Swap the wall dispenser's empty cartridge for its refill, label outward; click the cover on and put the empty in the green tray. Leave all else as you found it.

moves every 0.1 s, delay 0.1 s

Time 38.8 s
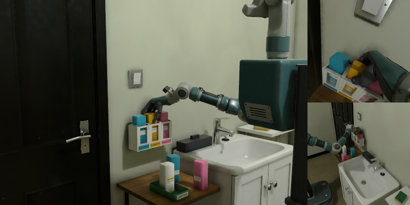C509 R494581653456590496432470567045t516515624i521575625m504573625r487570621l472571609e611567622

hold
Rt501519497i500490498m500495499
Rt500506500i500496500m500498500
Rt500499500i500501500m500501500r500501500l500501500
R500498498t500499500i500501500m500501500r500502500l500502500
R501489497t500499500i500502500m500502500r500503500l500503500
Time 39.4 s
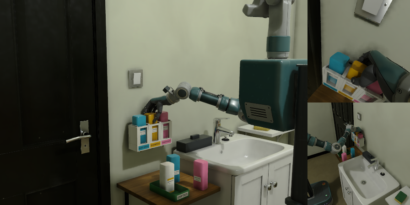C509 R494581653457590496432470567048t516512625i521577626m504574625r487571621l472571609e611567622

R503477496t500498500i500502500m500503500r500503500l500503500
R511464499500501501500t500496500i500506500m500507500r500507500l500507500
R520461504499501502500t500495500i500508500m500510500r500513500l500515500
R534474515498502504500t499497500
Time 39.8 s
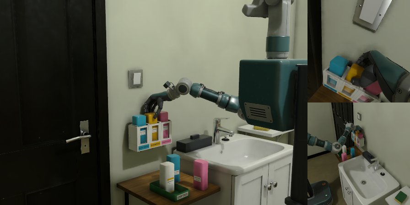C509 R497571653456590496433470567056t516510625i522581626m504580625r487577621l472578609e614563625

R544493524498503506500m500504500l500507500e542504509
R550506530497503507500
R550506531497503507500
R549507530497503507500
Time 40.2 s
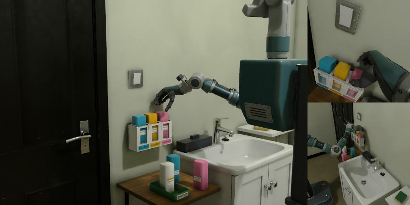C509 R514568663449586495438467571064t515507625i522586626m504586625r487586621l472588609e632566627

R548508530498503506500
R547513531498503505500
R545518532498502503500
R542525531498501501500
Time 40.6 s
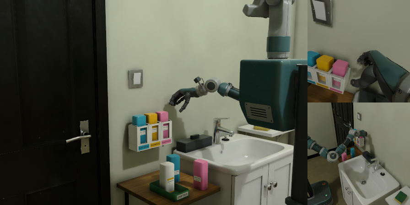C509 R533572676442581494444465575064t515507625i522586626m504586625r487586621l472588610e648568626

R538529530498500499500
R533535529498500497500
R528540527498499495500
R524544526499498493500
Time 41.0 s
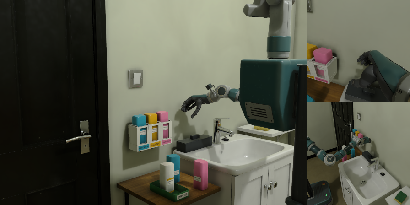C509 R548585689443582492443468576064t515507625i522586626m504586625r487586621l472588610e654568625

R520544524499497493500
R517540521500498493500
R513533516500498494500
R509522510500499496500
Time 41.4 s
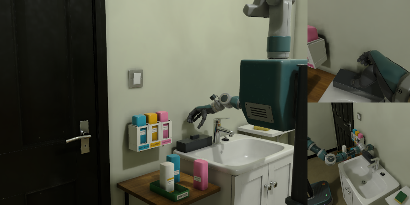C509 R556603699451587489438474574064t515507625i522586626m504586625r487586621l472588610e649569625

R505513505500499498500
R503505502
R501501499500500499500
R500499498
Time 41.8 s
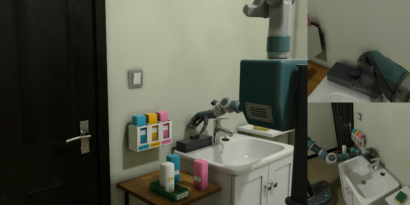C509 R558608702454588489436476573064t515507625i522586626m504586625r487586621l472588610e647569625

hold
hold
R498502500500499497500t500505500i499496500m500495500r500495500l500497500
R496505501500497495500
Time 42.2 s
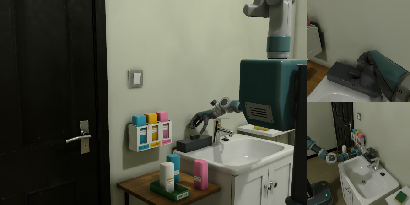C509 R558608702456589488436478573062t515508625i521585626m504585625r487585621l472587610e646568626

R494508501499496493500i500495500m500495500r500495500l500497499
R494510501499496492500t500504500i500495500m500495500r500495500l500497500
R494510501500496492500t500504500i500495500m500495500r500495500l500496500
R495511500500497493500i500495500m500495500r500495500l500495500
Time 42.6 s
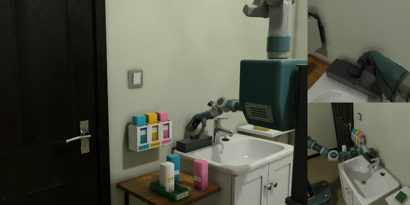C509 R556613703466593485430485570049t515514625i521578626m504578625r487578621l473582609e639565628

R497511499500498496500t500504500i500495500m500495500r500495500
R499511499500499498500t500504500i500495500m500495500r500495500l500496500
R500511498t500504500i500494500m500495500r500495500l500495500
R500509498t500505500i500494500m500496500r500495500
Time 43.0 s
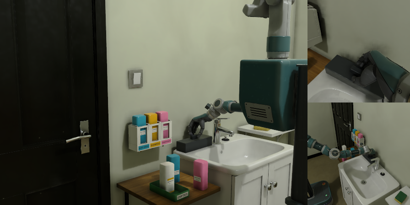C509 R555618704470594484428488568038t515518625i521572626m504571625r487572621l473576609e634565628

R500505498t500505500i500494500m500496500r500495500l500495500
Rt499505500i500494500m500496500r500495500l500495500
Rt499506500i500494500m500496501r500495500l500495500
Rt499507499i500494499m500496500r500495500l500495500
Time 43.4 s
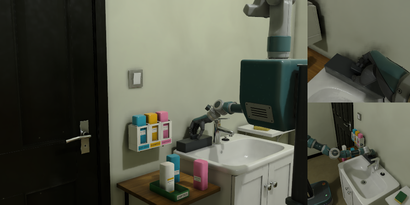C509 R556618704470594484428488568030t516521625i521565626m504566625r487565621l473570609e633565628

Rt499508500i500499500m500495500r500495500l500495500
Rt499507500m500494500r500495500l500495500
Rt499505500m500495500r500496500l500495500
Rt499501500m500495500r500495500l500495500
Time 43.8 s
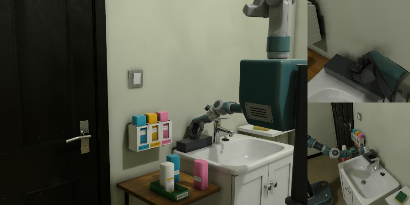C509 R555618704469594485428488568019t515528625i521563626m504560626r487561622l472564609e633565628

Rt500503499i500498499m500499499r500494500l500494500
Rt501509498i500495499m500498499
Rt501515496i500493498m500497498
R501501496t502518495i500493498m500496498
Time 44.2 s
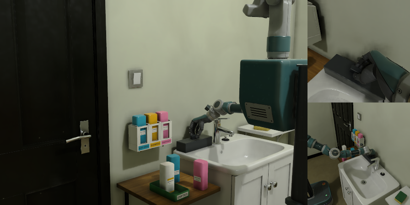C509 R555618704469594485428487568017t515529625i521561625m504559625r487559622l472558609e633565628

R501491496
R501478495m500495498r501495499l500499500e512493504
R499458492502500503500t501514496m500496498r501497499e524492504
R498446487505500505500t500511497i499494499m500496499
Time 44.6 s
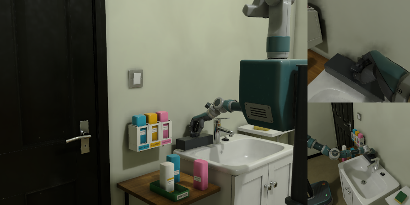C509 R555611703469594485428487568016t516530625i521561625m504559625r488557622l472557609e639564629

R496439483507500506500t499512497r500498499
R495440482508501507500t500514496i500493498
R494440482508500507500t500515495i500492497m501496498
R494441482508500507500t500516495i500491497
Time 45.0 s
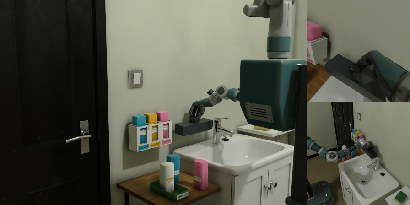C509 R553587697460592495430473566015t516530625i521561625m504559626r487557622l472557609e651561629

R492440481508500507500
R489443479507500507500
R481448476505500505500
R473454473503500503500e489489507
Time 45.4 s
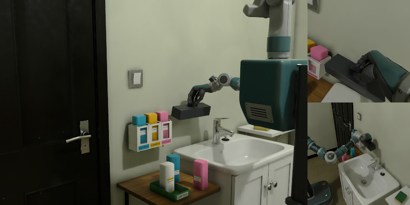C509 R549564689452588504433461563015t516530625i521561625m504559625r487557622l472557609e655558630

R462465469500500501500e476490508
R455475466498500498500e466491508
R450487465495500496500
R448494466494500494500
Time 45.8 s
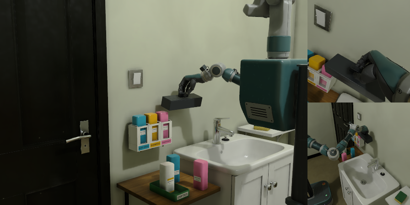C509 R532554677454589502433463564015t516530625i521561625m504559625r487557622l472557609e642554633

R448499467493500494500
R448501467493500493500
R448502467492500493500
R448501468492500493500t499515495
